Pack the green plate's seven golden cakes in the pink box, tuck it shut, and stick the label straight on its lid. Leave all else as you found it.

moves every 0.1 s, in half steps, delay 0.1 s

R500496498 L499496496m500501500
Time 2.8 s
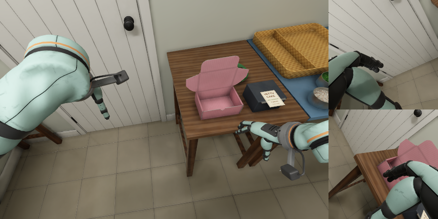C553 R554614300500600500450500587080t513490603i518589604m503590605e628551244 L451576316500600500550500413081t513510603i518411604m503411605e415548239

L496502491500504500500t500494501i500506501m500506500
L490510482500510500500t500489501i500511501m500512500
L479520467500520502500t500489501i500512501m500512500
L472532452500530502500t500488500i500511500m500512500
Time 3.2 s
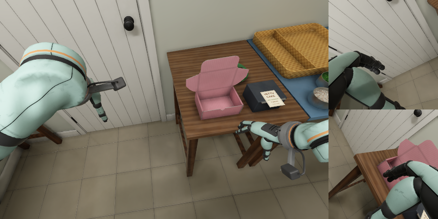C553 R554614300500600500450500587080t513490603i518589604m503590605e628550244 L450578313499600500545500411071t513503605i518420606m503419605e412549238

L466538443500534502500t500489500i500511500m500512500
L464540440500536502500t500489500i500510500m500511500
L466540441498538502500t500494500i500503500m500502500
L468542443498538502500t501483498i500509499m500505499
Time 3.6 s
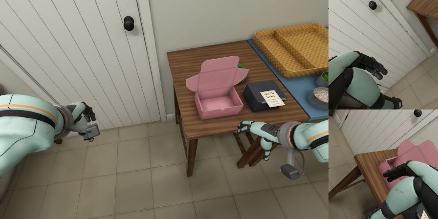C553 R554614300500600500450500587080t513490603i518589604m503590605e628550244 L442587302498600501520502402045t513490605i518432606m504432605e398559228

L466542441498538502500t500498500i500502500m500502500
L466540441499538504500t500491499i500509499m500506499
L466540441498536502500t499505500i500498500m500500501
L466542441498536502500m500499500
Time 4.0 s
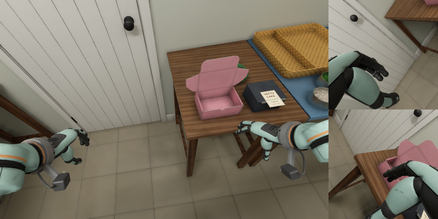C553 R554614300500600500450500587080t513490603i518589604m503590605e628551244 L435597289495600502490502400032t513482604i518438605m504436605e387569213

L466542443500536502500
L466542443500536502500
L464540442499538504500
L464540442499538504500
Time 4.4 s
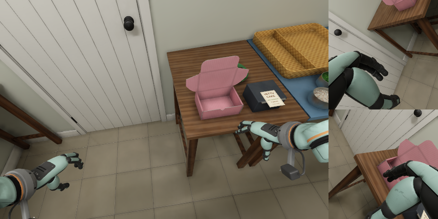C553 R554614300500600500450500587080t513490603i518589604m503590605e628551244 L427607277494600504463501407039t512486604i518435605m504434605e380576197

L470536451498532502500e493520442
L479526463498524502500
L488514478500516500500
L496504491500506500500
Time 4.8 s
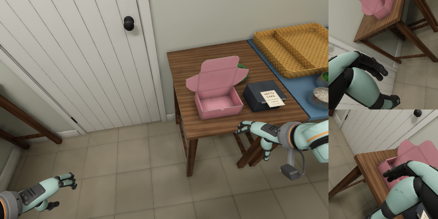C553 R554614300500600500450500587080t513490603i518589604m503590605e628550245 L421615268493600505443500418040t512487604i518435605m504434605e377580184

hold
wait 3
L499496496
hold
L499496496
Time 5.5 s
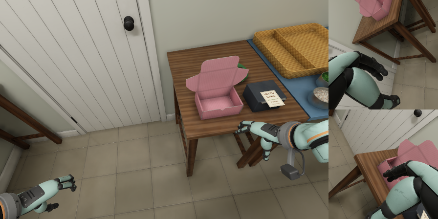C553 R554614300500600500450500587080t513490603i518589604m503590605e628550245 L421615267493600505442500418040t512487604i518435605m504434605e377580182

hold
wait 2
R497498496
R491502496500496502500e497506507
R483504495498492502500e498510513
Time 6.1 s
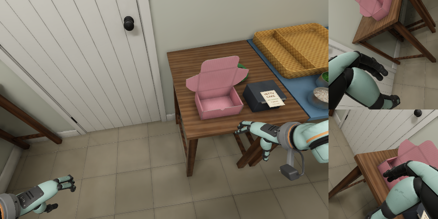C553 R553614300500600500450500586080t513490603i518589604m503590605e628550245 L421615267493600505442500418040t512487604i518435605m504434605e377580182

R476506494497490505500e495518517
R468508492495486505500e493516526
R460510492495482505500e492518532
R455510490495480507500e487522535
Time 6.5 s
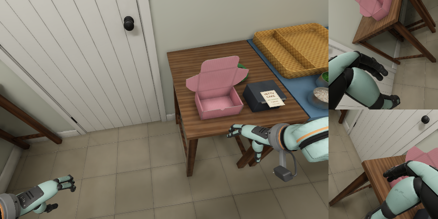C553 R547616299497600497442501581080t513490603i518589604m503590605e627554249 L421614267493600505442500418040t512487604i518435605m504434605e377580182

R451512489495478507500e483522540
R449510490497474505500e479516547
R449508492497472505500e479514547
R451506491499472504500e475508548
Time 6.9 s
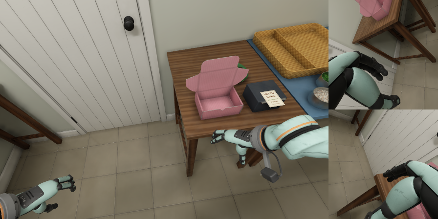C553 R536620297494600493428501569080t513490603i518589604m503590605e623558258 L421614267493600505442500418040t512487604i518435605m504434605e377580182

R454504493500472502500e471500550
R458500496502472500500e471492549
R465498499502472500500e470486545
R470494504504474497500e473480540
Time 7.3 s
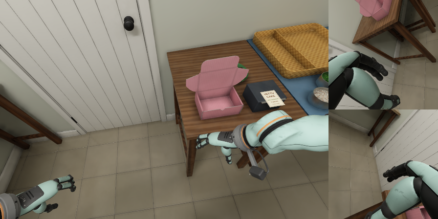C553 R526621297496600492414500552080t513490603i518589604m503590605e617558269 L421615267493600505442500418040t512487604i518435605m504434605e377580182

R477492509507478496500e474478534
R484490511507480496500e477474527
R489486516507484496500e478468523
R496484519507486496500e485470515
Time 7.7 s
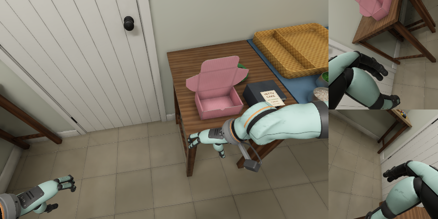C553 R521620299500600496407501536080t513490603i518589604m503590605e611553276 L421615267493600505442500418040t512487604i518435605m504434605e377580182

R500482520509488496500e488472511
R502482518508492498500e489472506
R504482520508494498500e491474504
R504482520508496498500e494480501
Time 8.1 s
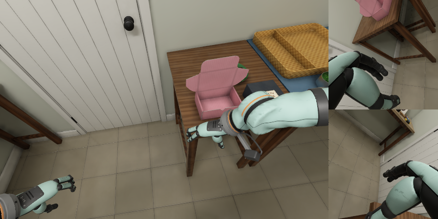C553 R521617304502600503404501529080t513490603i518589604m503590605e608545278 L421615267493600505442500418040t512487604i518435605m504434605e377580182

R505482515506496499500e494482501
R504486511504498499500e496488501
R504486509504498499500e496492501
R504490507504498499500e498494500
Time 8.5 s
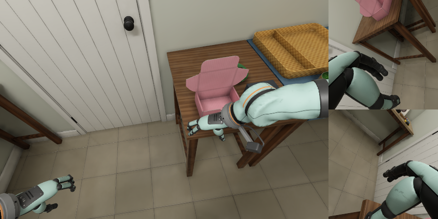C553 R522614308502600507404501527080t513490603i518589604m503590605e608541278 L421615267493600505442500418040t512487604i518435605m504434605e377580182

hold
hold
hold
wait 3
R501494496
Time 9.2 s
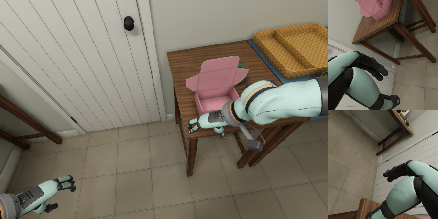C553 R523613309503600508403500526080t513490603i518589604m503590605e608540278 L421615267493600505442500418040t512487604i518435605m504434605e377580182

hold
hold
R500496498
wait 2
B502496498
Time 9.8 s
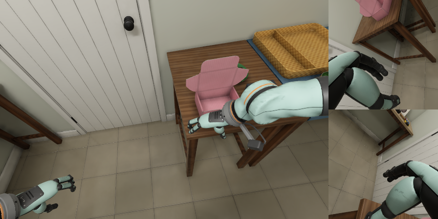C553 R523613309503600508403500526080t513490603i518589604m503590605e608540278 L421615267493600505442500418040t512487604i518435605m504434605e377580182

B507487495
B512478491
B517469488
B522461484
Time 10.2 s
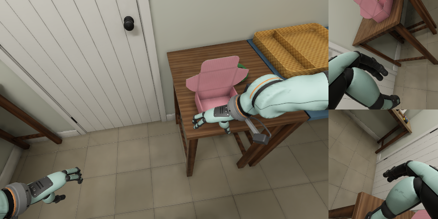C553 R529612315503600509404501528080t513490603i518589604m503590605e612540281 L426615274493600506441501420040t512487604i518435605m504434605e380580189

B525454481
B527449480
B529446478
B530444477
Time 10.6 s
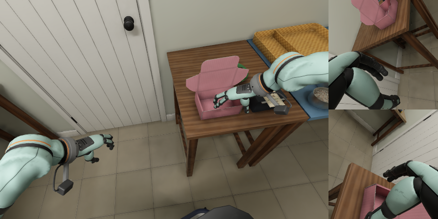C553 R550613335503600508406501534080t513490603i518589604m503590605e629540295 L445615301494600506436500423040t512487604i518435605m504434605e393580215

B530443477
B530444478
B529447478
B526451480
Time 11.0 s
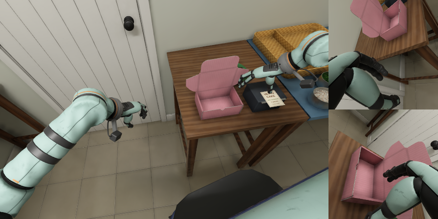C553 R576613355504600508408500540080t513490603i518589604m503590605e652540310 L469615329494600506431500428040t512487604i518435605m504434605e410580247

B523457483
B519465486
B515473489
B510482493
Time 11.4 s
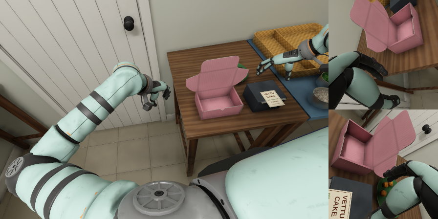C553 R596613369504600507411500545080t513490603i518589604m503590605e670540320 L487615348494600506427500432040t512487604i518435605m504434605e425580271

B505492496
hold
hold
hold
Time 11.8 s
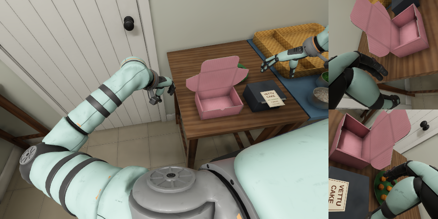C553 R599612371504600507411500546080t513490603i518589604m503590605e675540323 L490615351494600506426500432040t512487604i518435605m504434605e429580277

hold
hold
hold
hold
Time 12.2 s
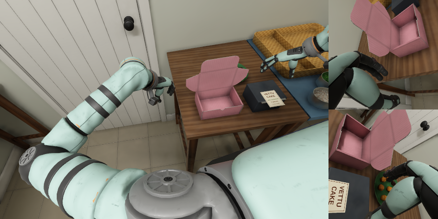C553 R599613371504600507411501546080t513490603i518589604m503590605e675540323 L490615351494600506426500432040t512487604i518435605m504434605e430580277

hold
R493500505500494500500t500501500i500499500m500499500
R487506519500486500500t500506501i500494501m500493500
R481512536500476500500t500511501i500489501m500488500
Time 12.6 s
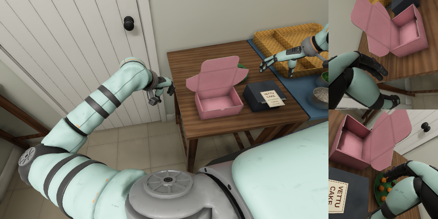C553 R598613373504600507410501543080t513490603i518588605m503589605e675540324 L490614351494600507426500432040t512487604i518435605m504434605e430580277

R473516550500470500500t500515501i500486501m500488500
R468518553500466500500t500513500i500488500m500488500
R468520553500464500500t500511500i500489500m500488500
R468520555500464502500t500506500i500490500m500488500
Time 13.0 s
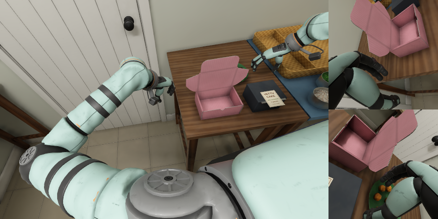C553 R592618384502600507402501520055t513506605i518573606m503574605e669548334 L490615351494600506426500432040t512487604i518435605m504434605e430580277

R468520555502466502500t500510500i500495500m500497500
R466520554502466500500t500502500i500499500m500499500
R463522552502464500500i500498500m500499500
R461526548502464500500t501511498i500490498m500493499
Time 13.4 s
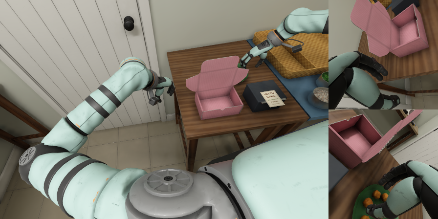C553 R584623397500600507400500492041t513513605i518566606m503568605e658559346 L490615351494600506426500432040t512487604i518435605m504434605e429580277

R456526543502466500500t500502500i500498500m500498500
R448526535502466500500t500507499i500496499m500497499
R444528525502466500500t499496501i500504501m500501501
R452522516502472500500
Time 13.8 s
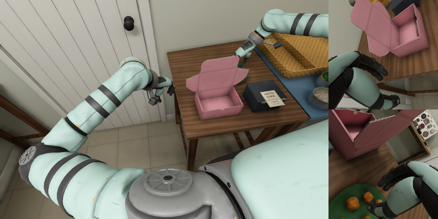C553 R574630406497600506406499465031t513518604i518561605m503564605e641569356 L490615351494600506426500432040t512487604i518435605m504434605e429580277

R465514507502482498500m500501500
R482506502502492498500
R496498499502498500500
hold
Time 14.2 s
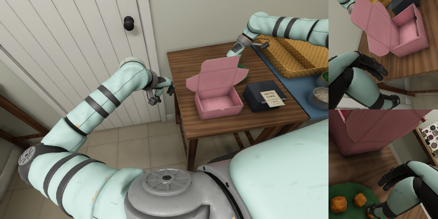C553 R567633408497600506411500454037t512515605i518564606m503564605e627574360 L490615351494600506426500432040t512487604i518435605m504434605e429580277

R502498498500500500500
hold
hold
R500512500
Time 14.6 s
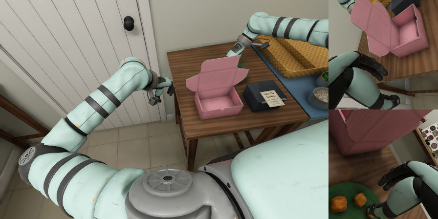C553 R567633408497600506411500454037t512514605i518564606m503564605e627574360 L490615351494600506426500432040t512487604i518435605m504434605e429580277

R502528502
R502536500
R500538500
R500534500
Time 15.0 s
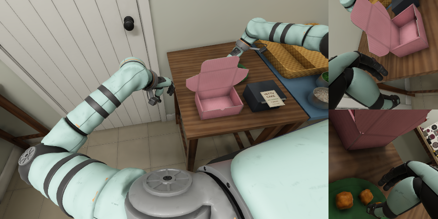C553 R567640409497600506411500454037t512514605i518564606m503564605e625577360 L490615351494600506426500432040t512487604i518435605m504434605e429580277

R500526498
R501518496
R501512496
hold
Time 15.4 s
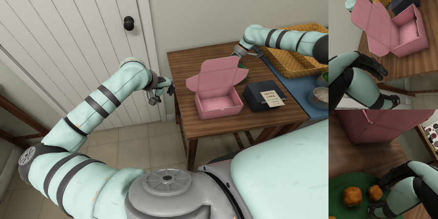C553 R567646409497600506411500454037t512514605i518564606m503564605e621581359 L490615351494600506426500432040t512487604i518435605m504434605e429580277

R502498498
Rt500505500i500496500m500498501
Rt500510500i500491500m500492501
Rt500513500i500487500m500488500
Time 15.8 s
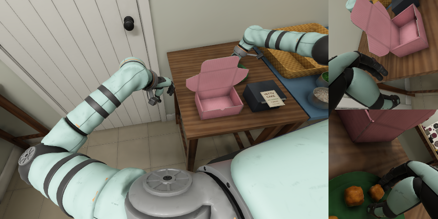C553 R567647409497600506411500454034t512516605i518562606m503564605e621581359 L490615351494600506426500432040t512487604i518435605m504434605e429580277

Rt500506500i500493500m500488500
Ri500496499m500494499
Rt501505498i500496498m500500499
Rt501506498i500496499m500502499
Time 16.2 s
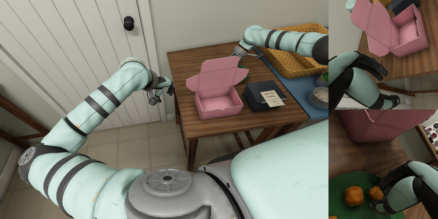C553 R567647409497600506411500454018t512522605i518554606m503553606e621581359 L490615351494600506426500432040t512487604i518435605m504434605e429580277

R502490498
R502480498m500500499
R499466496m500499500
R499458496
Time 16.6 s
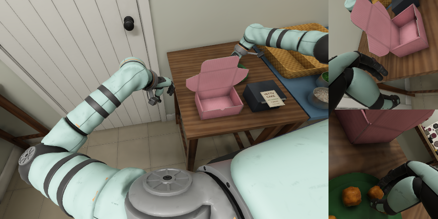C553 R567644409497600506411500454017t512525604i518554606m503554605e622581359 L490615351494600506426500432040t512487604i518435605m504434605e429580277

R502460498
R502468498
R502480498
hold
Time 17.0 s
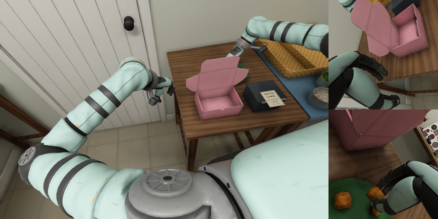C553 R567637409497600506411500454016t512525604i518553606m503554605e625577360 L490615351494600506426500432040t512487604i518435605m504434605e429580277

hold
R499498496
R501496496
R512484487500504502500
R524472479499506506500
R544454465498508511500
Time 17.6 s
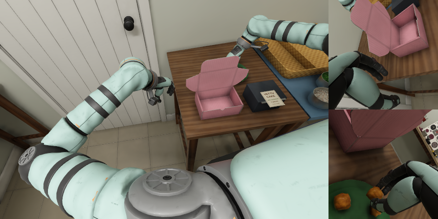C553 R568636408496600506411500455016t512525604i518553606m503554605e628576359 L490615351494600506426500432040t512487604i518435605m504434605e429580277

R557440450496512513500
R564436441496514513500
R565440434496514511500
R557446428495514507500e587454444
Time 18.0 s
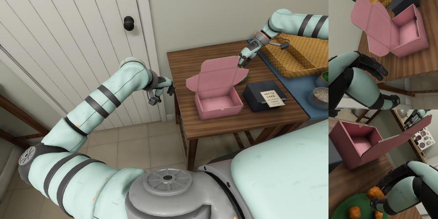C553 R579624398488599506408492463016t512525604i518553606m503554605e649570351 L490615351494600506426500432040t512487604i518435605m504434605e429580277

R546456422495514505500e574448443
R520474417494516501500
R490490416493516497500
R458506423495514493500
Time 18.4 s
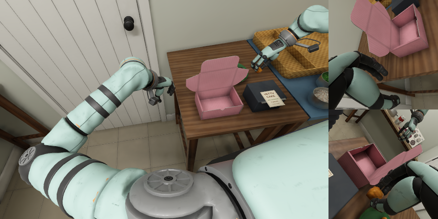C553 R588616381486599506404488475016t512525604i518553606m503554605e667559338 L490615351494600506426500432040t512487604i518435605m504434605e430580277

R433520430495514493500
R419530440495512493500
R416536447495512493500
R417542453496512493500
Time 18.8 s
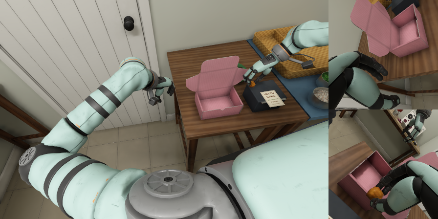C553 R575620366492600503401492485016t512525604i518553606m503554605e664560341 L490615351494600506426500432040t512487604i518435605m504434605e430580277

R421550459496510493500
R434560466498508492500
R450568475499508494500
R473568487499506496500
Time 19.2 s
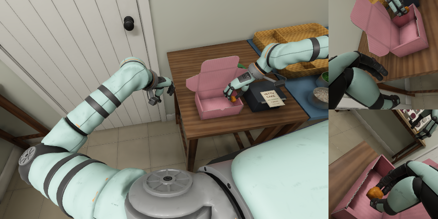C553 R558632358498600500400498493016t512525604i518553606m503554605e651570350 L490615351494600506426500432040t512487604i518435605m504434605e430580277

R493562495
R502542498
R504524497t501502500
R502510500t500501500i500499500
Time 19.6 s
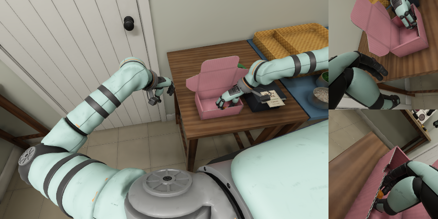C553 R554646356500600500400500496016t512525604i518553606m503554605e646580351 L490615351494600506426500432040t512487604i518435605m504434605e430580277

Rt500499500i500501500m500501500
Rt500499500i500502500m500502500
Rt500498500i500502500m500503500
Rt500497500i500503500m500503500
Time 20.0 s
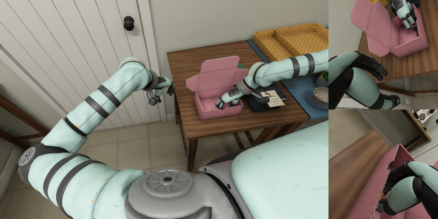C553 R554647356500600500400500496018t513524604i518555606m503555605e646581350 L490615351494600506426500432040t512487604i518435605m504434605e430580277

Rt500494500i500507500m500506500
hold
hold
hold
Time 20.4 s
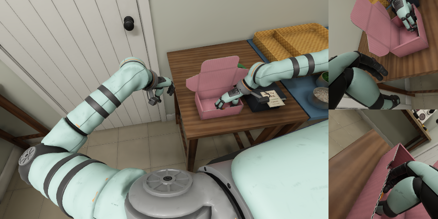C553 R554647356500600500400500496029t512519604i518561606m503560605e646581350 L490615351494600506426500432040t512487604i518435605m504434605e430580277

Rt500499500i500500499
hold
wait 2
R502482498
R502464498t500497500i500502500m500503500
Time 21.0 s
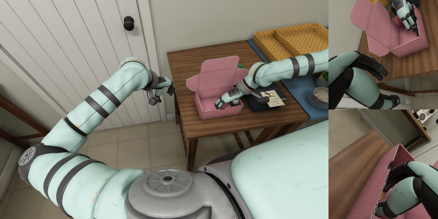C553 R554647356500600500400500496031t512517604i518562605m503561605e646581350 L490615351494600506426500432040t512487604i518435605m504434605e430580277

R506442501500502502500
R516422507501504504500m500502500
R532416518501506506500
R547418530502508508500
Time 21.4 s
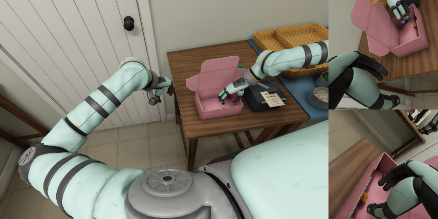C553 R557633358498600501400498498036t512515604i518564605m503564605e650573351 L490615351494600506426500432040t512487604i518435605m504434605e430580277

R556422536502508510500
R559428541502510510500
R560434545502510510500
R559440550502510510500
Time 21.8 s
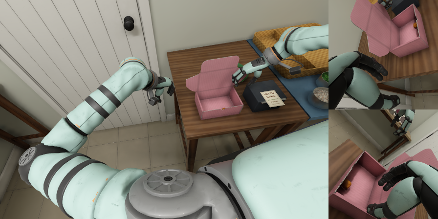C553 R569617366491600503401491505036t512515604i518564605m503564605e662559343 L490615351494600506426500432040t512487604i518435605m504434605e430580277

R554452559502512510500
R546470566502514508500
R526500570503512504500
R508530570502510500500
